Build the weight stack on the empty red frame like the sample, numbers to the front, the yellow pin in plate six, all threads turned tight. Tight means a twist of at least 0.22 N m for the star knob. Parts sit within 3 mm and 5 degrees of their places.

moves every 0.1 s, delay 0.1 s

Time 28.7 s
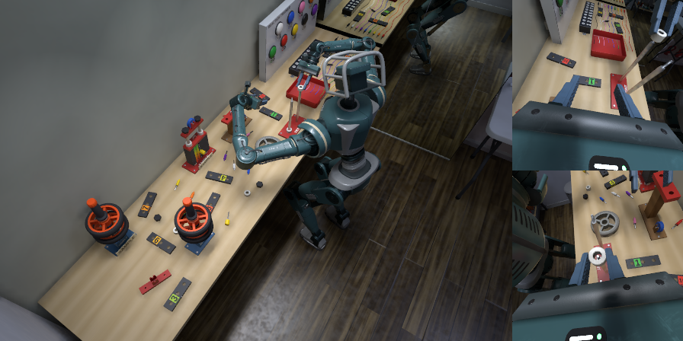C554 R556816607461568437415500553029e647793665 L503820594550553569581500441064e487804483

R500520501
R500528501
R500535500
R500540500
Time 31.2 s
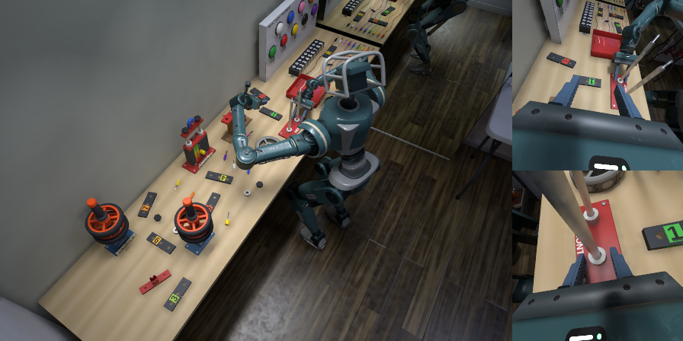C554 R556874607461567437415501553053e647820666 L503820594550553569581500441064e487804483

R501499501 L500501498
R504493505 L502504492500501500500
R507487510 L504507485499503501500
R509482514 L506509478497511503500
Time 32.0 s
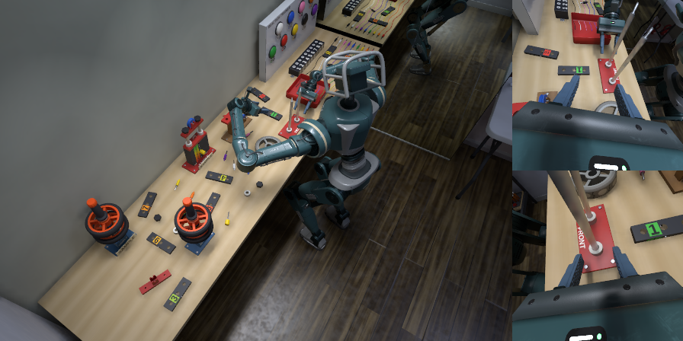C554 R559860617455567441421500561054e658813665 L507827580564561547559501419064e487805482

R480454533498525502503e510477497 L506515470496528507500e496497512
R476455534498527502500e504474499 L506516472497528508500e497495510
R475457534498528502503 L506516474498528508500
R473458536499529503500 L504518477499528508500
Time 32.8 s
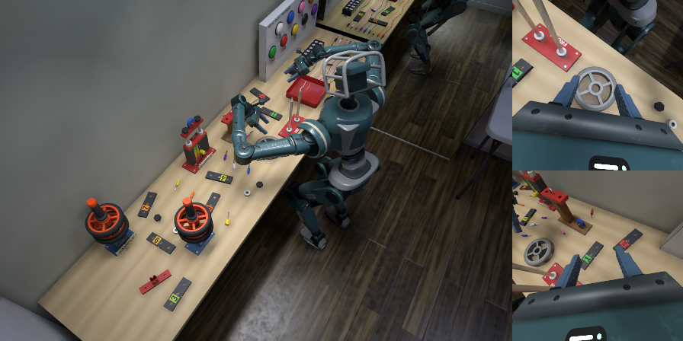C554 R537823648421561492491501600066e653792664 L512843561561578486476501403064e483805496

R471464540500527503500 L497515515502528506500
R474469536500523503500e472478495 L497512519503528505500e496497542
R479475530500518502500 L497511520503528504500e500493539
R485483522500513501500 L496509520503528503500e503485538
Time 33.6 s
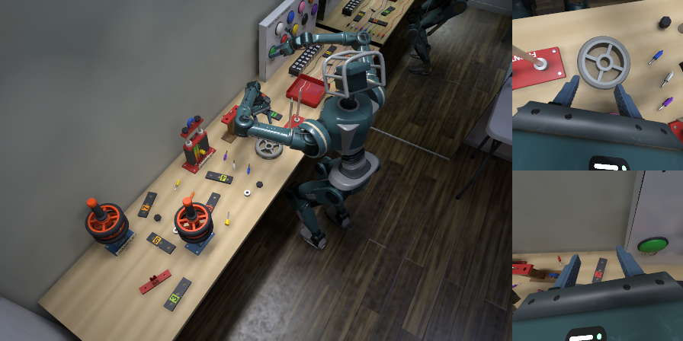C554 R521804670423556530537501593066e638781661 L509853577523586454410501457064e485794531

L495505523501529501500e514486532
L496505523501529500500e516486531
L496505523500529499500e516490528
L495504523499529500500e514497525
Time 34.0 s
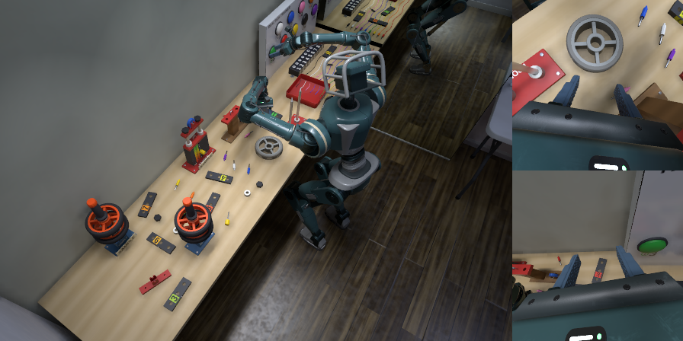C554 R521804670423556530537501593066e638781661 L507855586503587450400501495064e490789542

L495504524499529501500e513501523
L496504525499529501500e514501523
L496504525498529501500e514501521
L495504525497529501500e514501519
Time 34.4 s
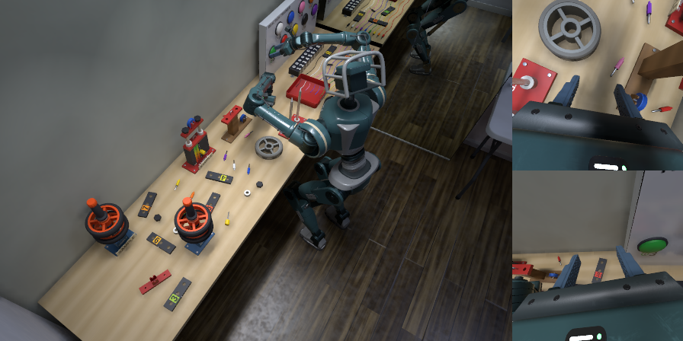C554 R521804670423556530536501593066e638781661 L505857596481586452408500538064e496789553

L496504525497529502500
L496503526497529503500
L496502526497529504500
L496502527497529505500
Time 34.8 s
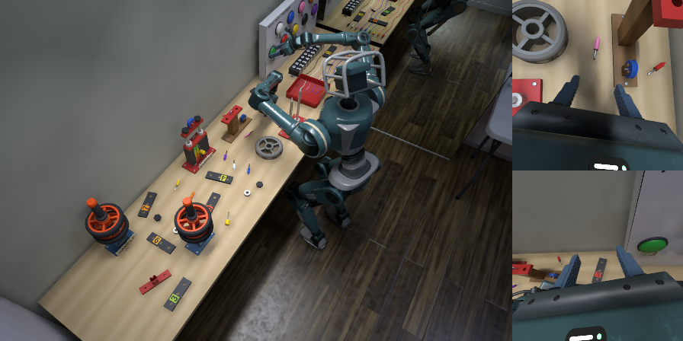C554 R521804670423556530536501593066e638781661 L503858608459583462433501574064e502789561

L496502528498528505500e512496511
L497502529499528506500
L497502529499529507500
L498502530499528507500
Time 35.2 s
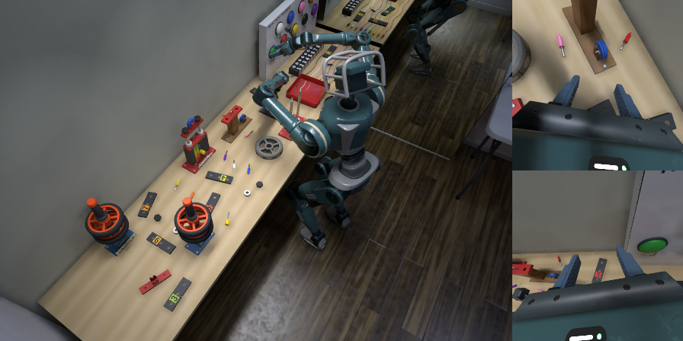C554 R521804670423556530536501593066e638781661 L501859620439577482471500596064e507788566

L498501531500528507500
L499500531501528507500
L500500532502528508500
L501501534503528508500
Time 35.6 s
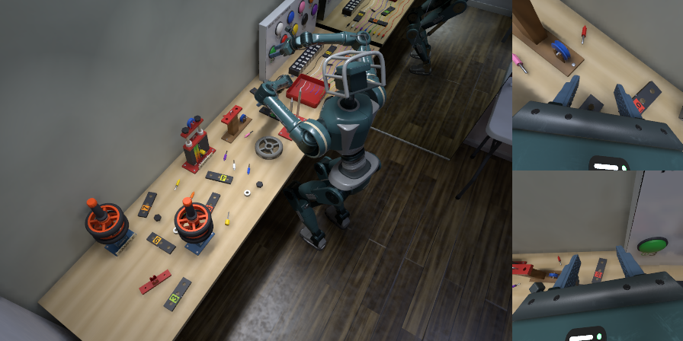C554 R521804670423556530536501593066e638781661 L500860635428568514520500598064e509788568

L502500535503528507500
L503500535504528507500
L504499536505526507500
L505499536505520505500
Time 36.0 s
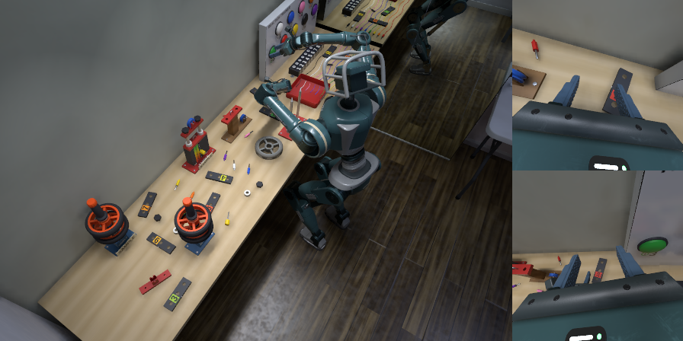C554 R521804670423556530536501593066e638781661 L501860651434559548559501581064e508789567

L505499535504514503500
L505500528502507501500
L504499520
L502499510
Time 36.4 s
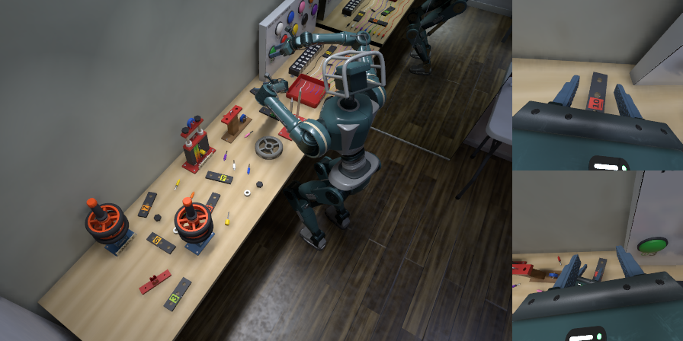C554 R521804670423556530536501593066e638781661 L503859665442554561572500569064e511793571

hold
hold
hold
hold
L500508499
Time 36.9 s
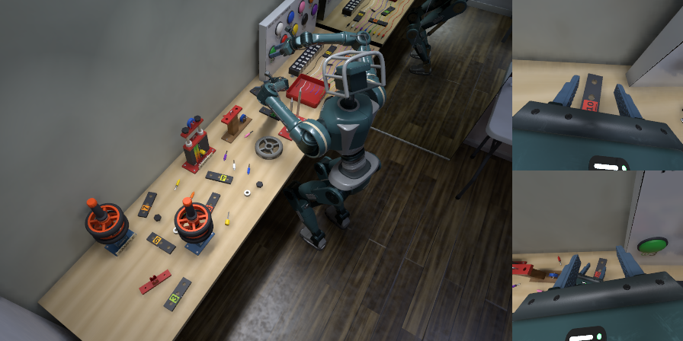C554 R521804670423556530536501593066e638781661 L503859666442554561572500569064e512793571

L501517498500501499500
L501526498e494521499
L500529497e495527501
L500528498e499522502
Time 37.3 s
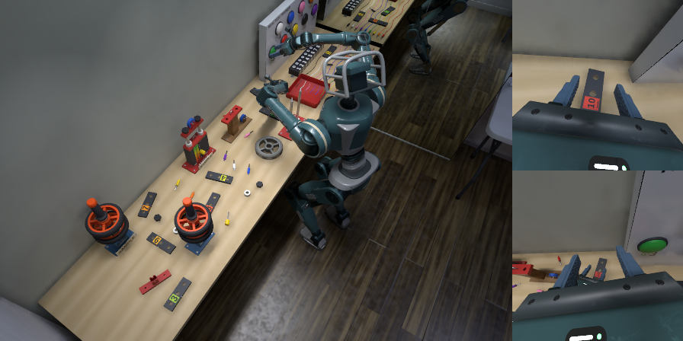C554 R521804670423556530536501593066e638781661 L503868665443554561573499569064e510801572

L500522499500501500500e501514502
L500516500
L500510500
L500505500
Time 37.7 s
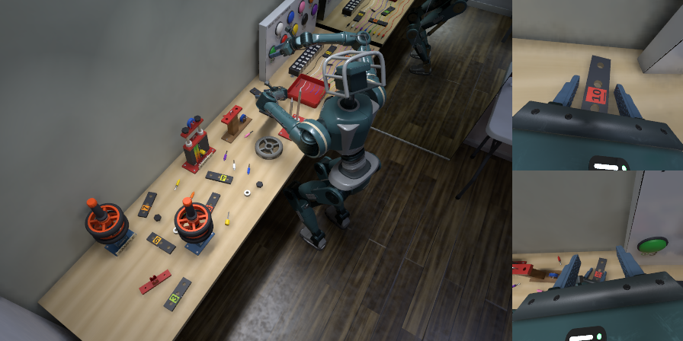C554 R521804670423556530536501593066e638781661 L503876665443554562573499568064e511806572

hold
hold
hold
L500500500500500500465
hold
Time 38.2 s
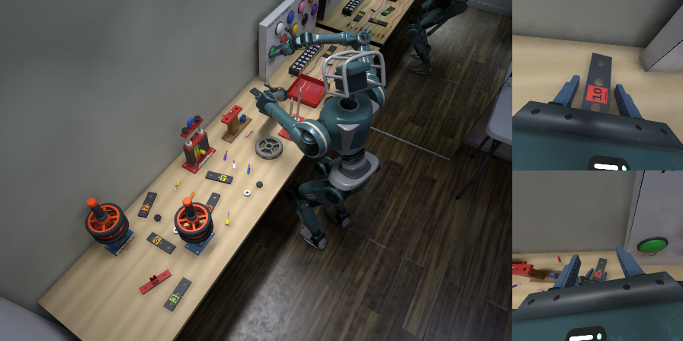C554 R521804670423556530536501593066e638781661 L503877665443554562573499568064e511807573

hold
L500501500500500500460
L500501499500499500460
L500499499500500500490
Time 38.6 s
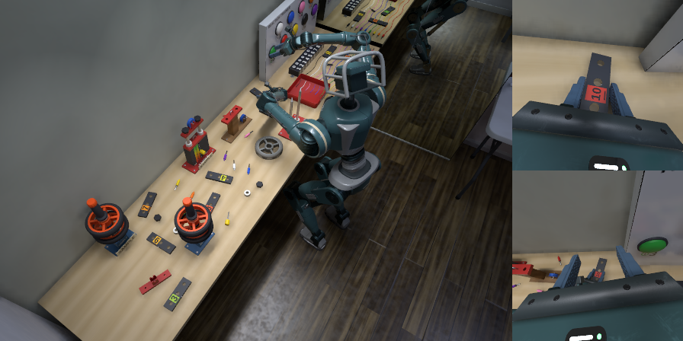C554 R521804670423556530536501593066e638781661 L503877665443554562573499568044e511807573

L500493500500500500490
L500485500500500500490
L499474499
L498467497
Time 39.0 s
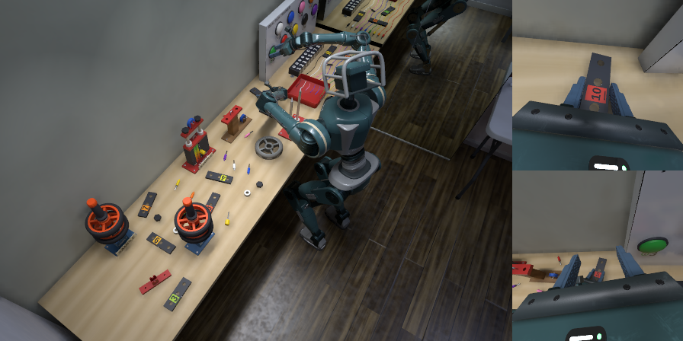C554 R521804670423556530536501593066e638781661 L503875665443555561573499568044e510805572

L497462492
L495457486e489467483
L494454482501503500500e486464477
L495452480501506500500e483464469
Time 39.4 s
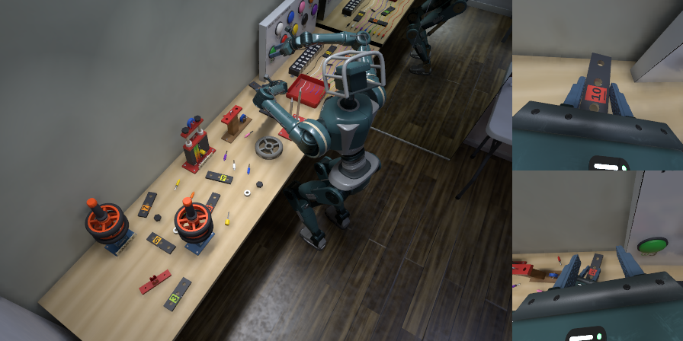C554 R521804670423556530536501593066e638781661 L502857660444555562574499568044e505789564

L497452478500508500500e484466465
L499453476500509501500e486469463
L501453475501510501500e487470458
L503455473501511500500e489473456
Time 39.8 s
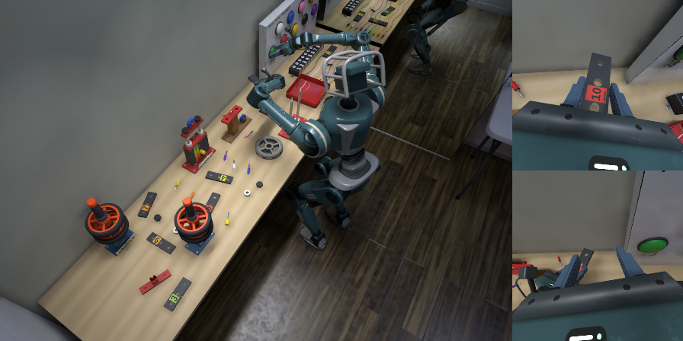C554 R521804670423556530536501593066e638781661 L501837650452555569582499558044e498775547

L504456471500511500500
L504458469500510500500
L503460467501510500500
L502464467501509500500
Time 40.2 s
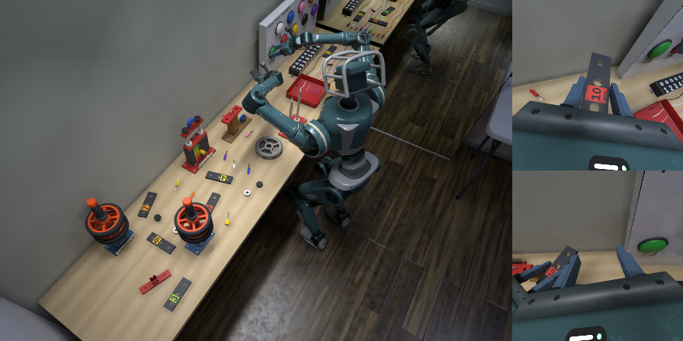C554 R521804670423556530536501593066e638781661 L503818637464555575590499544044e495767526

L501470471500508501500
L501476475500506501500
R500500500 L500483481501504500500
L500489488501503500500e501499483
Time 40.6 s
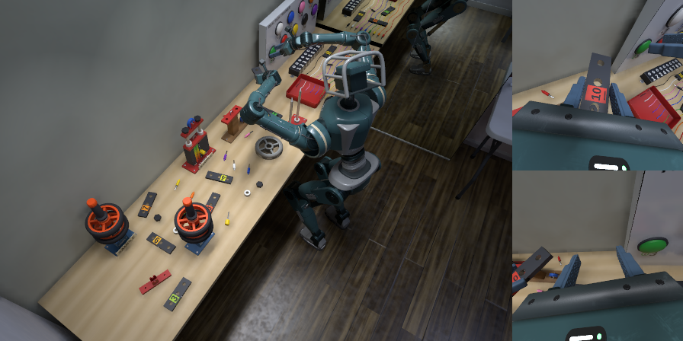C554 R521804670423556530536501593066e638781661 L503807625472555579594499534044e494765510

L500494495
hold
L500498500
hold
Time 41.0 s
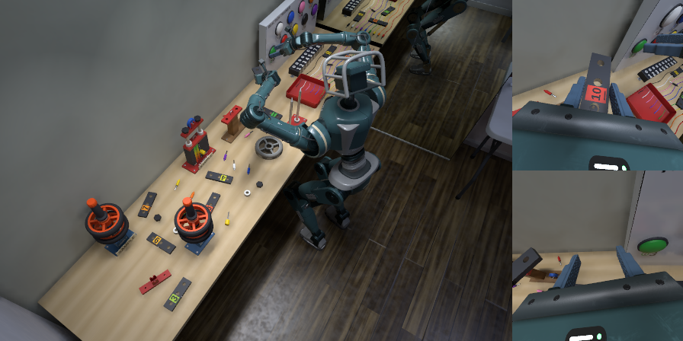C554 R521804670423556530536501593066e638781661 L503805623474555579595499532044e495765508

hold
B499502505
B498505513
B497508523
L500499498501500500500 B496510532
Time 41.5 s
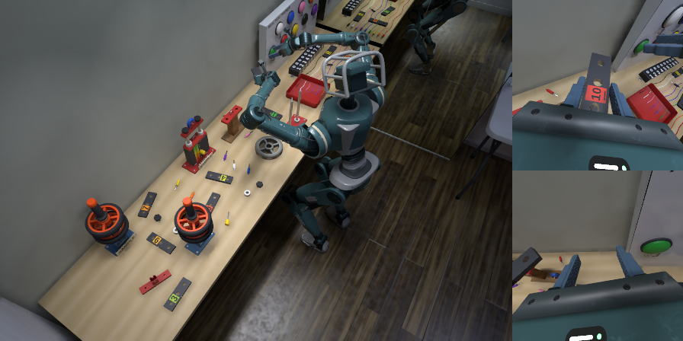C554 R518804668422556528535501594066e635781661 L501805620472555579594499534044e495765505

L500499499 B494513541
B493516549
B492519556
B492521562
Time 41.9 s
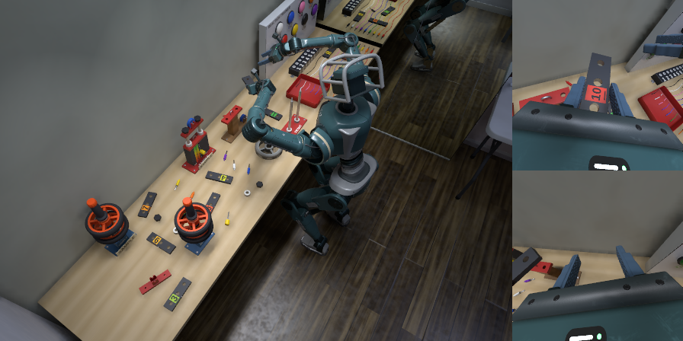C554 R498804646419556517521501598066e612781656 L488805597461554574588499547044e499765479

B491522568
B490523572
B489525576
B488526578
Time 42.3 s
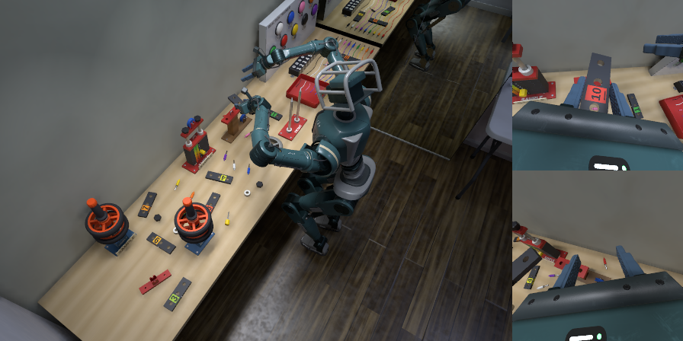C554 R474804610417556499500501600066e582781643 L475805560446555564576499565044e511765446

B488526580
B488526579
B489525578
B489524576
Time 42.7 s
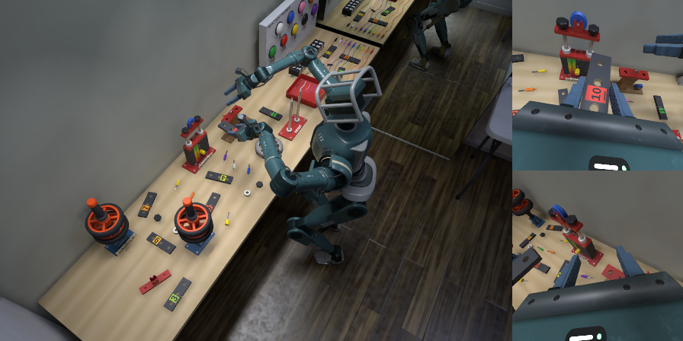C554 R457804563420556479475501597066e554781621 L470805515432555549558499581044e533765413

B490523572
B490522567
B491521562
B492519556
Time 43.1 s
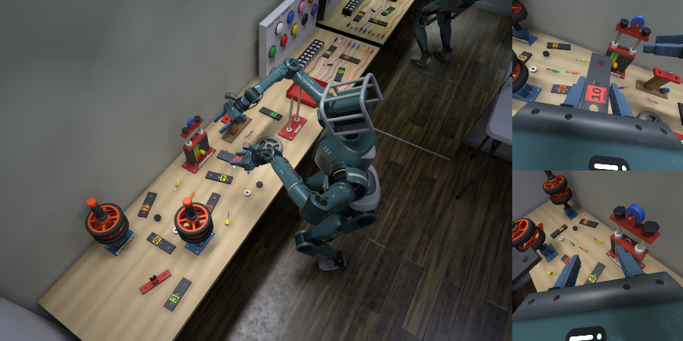C554 R452804519426556462455501589066e534781598 L475805474423554533539499592044e558765389

B494516549
B495513540
B496510532
B497508523
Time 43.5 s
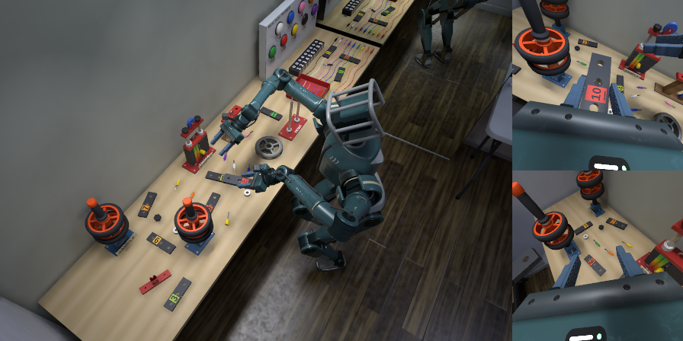C554 R453804490433556452443501582066e525781581 L483805449419554522525499597044e575765378

B498505514
hold
hold
hold
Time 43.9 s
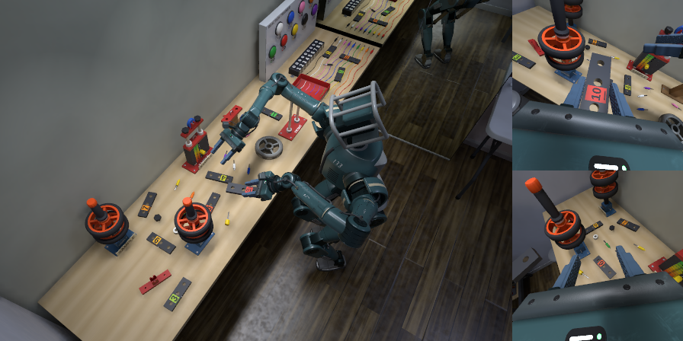C554 R455804482434556450440501580066e523781578 L486805443418554519522499598044e579765376

hold
hold
hold
R500501500
R498507498500498500500
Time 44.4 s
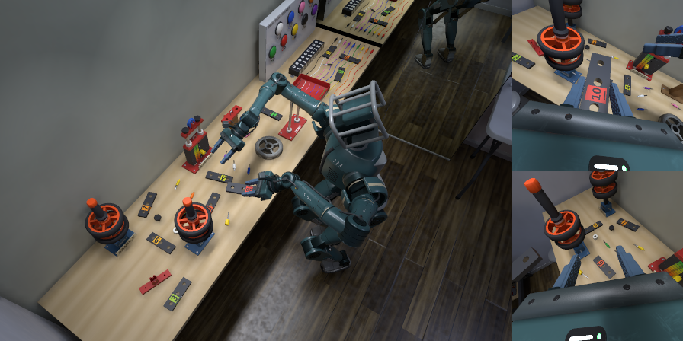C554 R455804483434556450440501580066e523781578 L486805443418555519522499598044e579765376

R496515496500496500500
R493526494500494500500
R491535492500491500500
R489543490499488501500
